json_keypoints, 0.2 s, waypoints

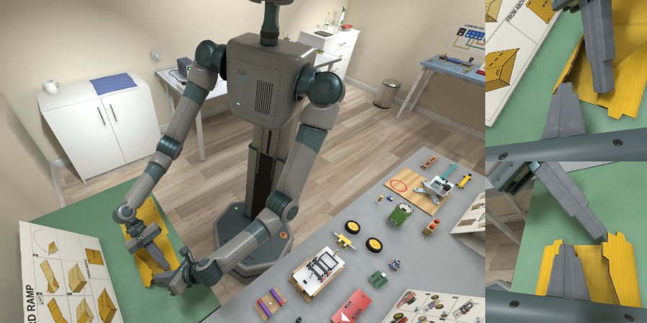R 648 -45 828, 6 75 -66, 86 -37 -35, 0. L 700 -30 840, 31 -74 -60, -95 -17 -28, 0. Base. Camera 850 404 1774, -63 -38 -68, -55 83 4
{"right": {"points": [640.8, -135.0, 907.2, 639.3, -41.4, 831.4, 656.5, -48.9, 824.5]}, "left": {"points": [663.4, 58.6, 912.1, 690.8, -31.8, 837.4, 709.7, -28.4, 843.0]}, "base": [0.0, 0.0, 0.000]}

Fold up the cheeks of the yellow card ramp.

{"right": {"points": [641.0, -134.8, 904.2, 639.9, -41.6, 827.9, 657.0, -49.2, 821.0]}, "left": {"points": [663.2, 64.1, 908.1, 685.6, -28.9, 835.0, 704.6, -26.6, 840.6]}, "base": [0.1, 0.1, 0.001]}
